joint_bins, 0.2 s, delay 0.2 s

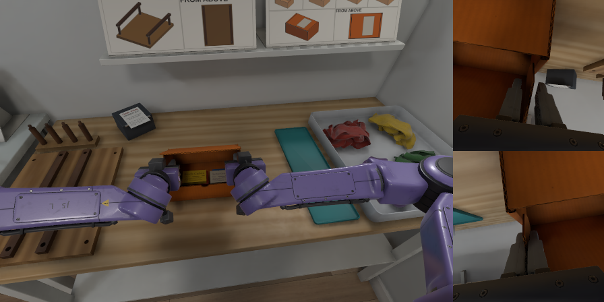R joints 87 43 82 127 -128 -100 124, 542 -97 935, 87 -2 -48, 1 100 -2, 7. L joints 103 45 68 129 -126 -89 124, 539 108 938, 85 -3 -52, 4 100 1, 24. Torso joints 680. Base. Head -7 46. Camera 131 -10 1397, 69 -8 -72, -12 -99 0

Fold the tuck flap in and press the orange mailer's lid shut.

128 128 128 128 128 128 128 19 141 149 132 130 168 137 84 107 128 128 128 128 128 128
